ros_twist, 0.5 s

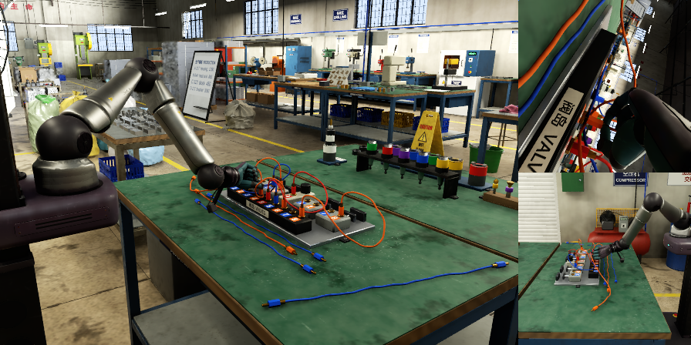R 651 89 88, 90 -29 -32, 31 95 2, 0, tips 16 40 106, 18 56 108, 7 45 62, -10 43 56, -22 41 51. Base. Camera -91 -1014 510, 53 80 -27, 84 -55 0

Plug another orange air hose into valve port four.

twist: {linear: {x: -0.003, y: 0.002, z: 0.016}, angular: {x: 0.00, y: 0.00, z: 0.00}}
gripper: {position: 0.000}
thumb: {thumb_x: 0.000, thumb_y: 0.000, thumb_z: 0.000}
index: {index_x: 0.000, index_y: 0.000, index_z: 0.000}
middle: {middle_x: 0.000, middle_y: 0.000, middle_z: 0.000}
ring: {ring_x: 0.000, ring_y: 0.000, ring_z: 0.000}
little: {little_x: 0.000, little_y: 0.000, little_z: 0.000}
cmd_vel: {linear: {x: 0.000, y: 0.000}, angular: {z: 0.000}}
